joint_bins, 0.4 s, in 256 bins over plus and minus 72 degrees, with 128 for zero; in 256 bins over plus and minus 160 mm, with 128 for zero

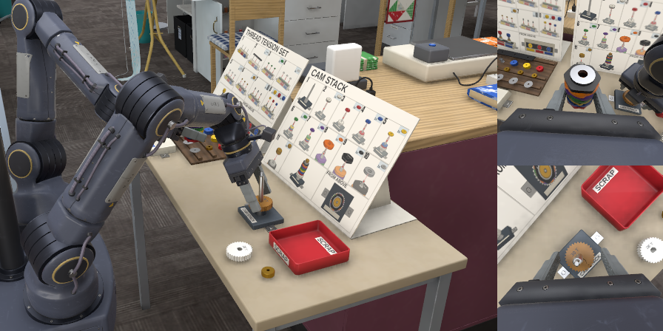R joints -13 33 19 93 -56 69 -85, 520 -120 55, 31 -28 -91, -66 -75 0, 76. L joints -42 13 15 122 -83 66 -72, 421 50 166, 85 16 -50, 18 -98 0, 47. Torso joints 391. Base. Camera 23 -1162 723, 36 81 -45, 92 -40 1

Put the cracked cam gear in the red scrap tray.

128 129 127 129 127 126 129 150 128 128 128 128 128 128 128 86 128 128 128 128
